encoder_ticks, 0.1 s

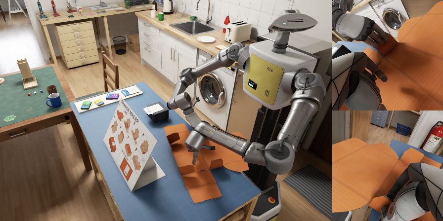R joints 30 46 -44 104 -92 70 143, 412 -104 46, -27 3 -96, 9 100 0, 0, tips 18 41 124, 19 57 123, 7 49 67, -11 46 60. L joints 60 39 -68 99 100 -64 -58, 543 29 46, -1 -1 -100, 48 87 -1, 53, tips 11 -3 134, 16 -99 136, 7 -47 80, -11 -44 72. Torso joints 802. Base. Camera 1076 748 992, -37 -72 -59, -89 46 -1
2384,2575,1544,3231,999,2843,3675,0,18,41,124,19,57,123,7,49,67,-11,46,60,2730,2486,1270,3171,3191,1323,1391,53,11,-3,134,16,-99,136,7,-47,80,-11,-44,72,802,0,0,2048

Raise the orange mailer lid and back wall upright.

2379,2588,1546,3283,939,2813,3702,0,18,40,123,20,58,123,7,49,68,-11,45,61,2716,2454,1257,3121,3178,1318,1340,53,11,-4,134,16,-99,136,7,-47,80,-11,-44,72,802,0,0,2048
